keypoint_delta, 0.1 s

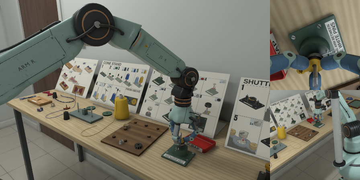R 163 402 666, -1 100 -1, -100 -1 5, 19, tips 0 -18 133, 15 9 133, -14 8 133. Camera 459, -1 28 96, 100 2 0

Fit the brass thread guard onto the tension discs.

R500500500505500500496500500t500498500i502501500m498501500
